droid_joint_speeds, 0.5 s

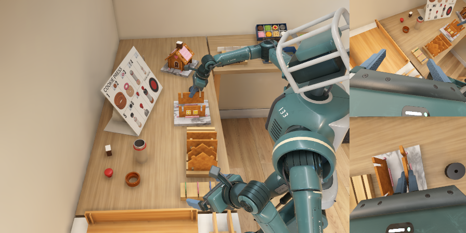R joints 76 65 -84 94 -101 60 13, 548 -346 100, 39 13 -91, 30 -95 -1, 7. L joints -25 59 72 133 -75 91 -6, 318 375 318, 65 -40 -65, -51 -86 2, 110. Torso joints 430. Base. Camera 217 917 1092, 24 -71 -66, -96 -29 -4

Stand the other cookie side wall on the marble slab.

[-0.02, 0.00, -0.09, 0.00, -0.07, -0.11, 0.04, 0.93, 0.00, -0.01, 0.00, 0.00, 0.00, 0.00, -0.01, 0.00, 0.003, 0.000, 0.000, 0.000]
